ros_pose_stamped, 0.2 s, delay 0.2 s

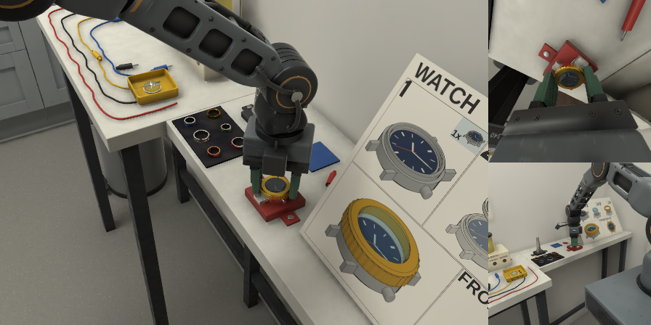R 612 -11 41, 0 0 -100, 87 -49 0, 46. Camera 386 -519 578, 24 70 -67, 95 -32 1
pose: {position: {x: 0.6123, y: -0.0112, z: 0.0412}, orientation: {x: 0.864, y: 0.503, z: -0.002, w: 0.001}}
gripper: {position: 0.0462}

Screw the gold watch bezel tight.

pose: {position: {x: 0.6128, y: -0.0102, z: 0.0411}, orientation: {x: 0.921, y: 0.390, z: -0.001, w: 0.000}}
gripper: {position: 0.0612}
